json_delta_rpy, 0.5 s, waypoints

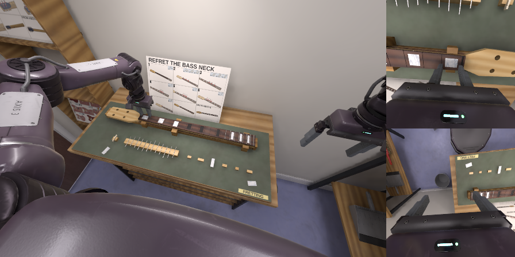R 420 -292 304, 0 0 -100, 0 100 0, 110. L 559 405 78, 0 0 -100, -1 100 0, 38. Base. Head 16 54. Camera 127 20 675, 56 16 -82, 27 -96 0

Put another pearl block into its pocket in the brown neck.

{"right": {"position": {"x": -0.3, "y": 0.3, "z": 0.2}}, "left": {"position": {"x": -162.4, "y": 88.2, "z": 4.4}, "rotation": {"roll": -0.1, "pitch": 0.2, "yaw": -10.0}, "grip": 0.32}, "base": {"forward": -0.1, "left": 0.2, "turn_left": 0.0}}
